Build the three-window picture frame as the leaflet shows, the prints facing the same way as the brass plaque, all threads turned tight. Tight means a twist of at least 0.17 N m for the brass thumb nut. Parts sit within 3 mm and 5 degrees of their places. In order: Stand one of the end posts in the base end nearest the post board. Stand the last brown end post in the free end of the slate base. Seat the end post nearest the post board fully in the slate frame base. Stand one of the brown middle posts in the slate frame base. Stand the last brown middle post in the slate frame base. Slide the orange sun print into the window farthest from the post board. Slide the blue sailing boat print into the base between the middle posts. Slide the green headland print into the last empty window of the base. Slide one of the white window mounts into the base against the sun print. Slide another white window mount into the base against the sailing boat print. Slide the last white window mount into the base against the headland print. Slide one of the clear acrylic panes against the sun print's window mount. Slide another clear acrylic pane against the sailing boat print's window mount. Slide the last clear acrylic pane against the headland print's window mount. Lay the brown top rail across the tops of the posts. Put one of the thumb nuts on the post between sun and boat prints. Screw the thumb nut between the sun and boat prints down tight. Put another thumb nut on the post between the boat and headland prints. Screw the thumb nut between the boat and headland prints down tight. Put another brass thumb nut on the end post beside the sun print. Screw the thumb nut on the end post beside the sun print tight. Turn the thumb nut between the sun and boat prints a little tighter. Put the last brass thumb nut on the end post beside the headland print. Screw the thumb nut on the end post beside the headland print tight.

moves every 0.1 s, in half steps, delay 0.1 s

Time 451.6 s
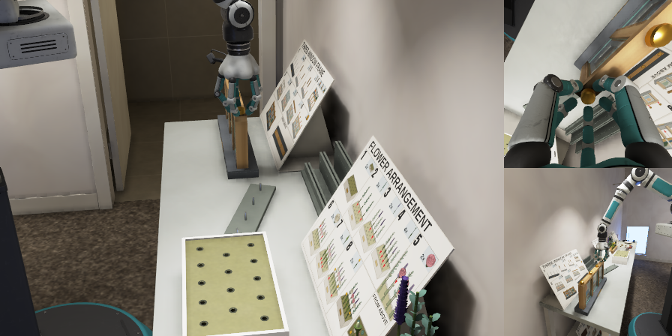C527 R490645630500600500600500494043t500470646i528490646m518524646r483524646l472491646e436498612

R494446497t500490500i510497500m506509500r494508500l490496500
R483434493t500489500i511497500m506509500r493509500l489496500
R466436488t500489500i511497500m507510500r493510500l489496500
R450446481t500490500i510497500m506509500r493509500l490497500
R435460477m504506500r496506500
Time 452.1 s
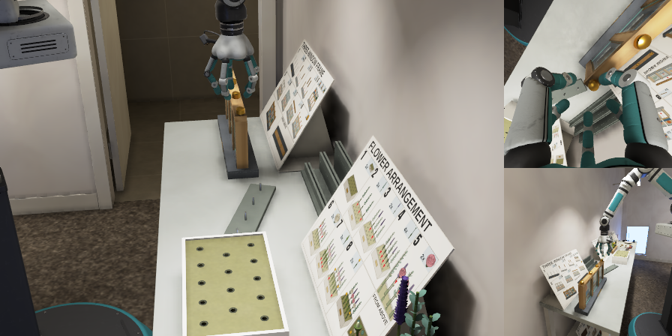C527 R484631628501600500600499494073t500455646i542486646m526536646r474536647l458486647e426486609

R429470474
R429474474
R439480477
R458486485
R475492490
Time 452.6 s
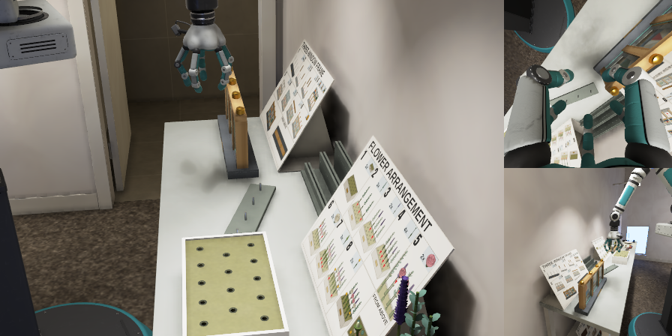C527 R468625622501600500600499494080t500452646i545485646m528539646r472539647l454485647e415477605

hold
hold
hold
hold
hold
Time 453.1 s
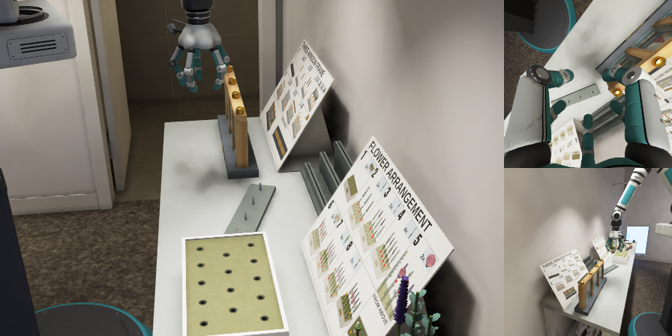C527 R466625622500600500600500494080t500452646i545485646m528539646r472539647l454485647e415476605

hold
hold
hold
hold
hold
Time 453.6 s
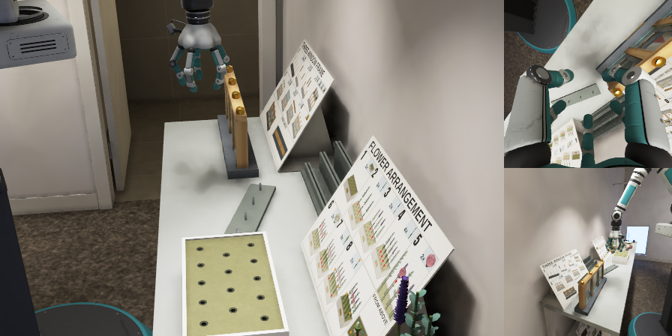C527 R466625622500600500600500494080t500452646i545485646m528539646r472539647l454485647e415476605

done
